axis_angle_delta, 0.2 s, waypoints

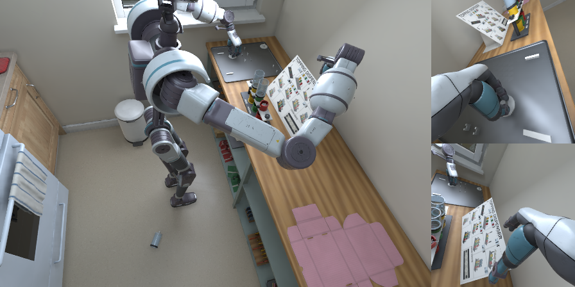R 723 -194 1230, 1 -1 -100, 64 77 0, 119, tips 21 -14 152, 30 130 154, 6 130 155. L 599 540 884, 0 0 -100, -45 89 0, 8, tips 21 -37 153, 30 -65 155, 6 -66 153. Base. Camera -134 -870 2012, 24 51 -83, 94 -34 7

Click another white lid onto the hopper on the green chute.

right position: 0.0 0.0 0.0; thumb: 0.0 0.0 0.0; index: 0.0 0.0 0.0
left position: 0.1 -0.3 1.9; rotation: 0.65 -0.54 -0.54 0.1; gripper: 0.0; thumb: 0.1 -1.1 -0.2; index: -0.1 0.9 -0.3; middle: 0.0 0.2 -0.1
base: 0.0 0.0 0.0
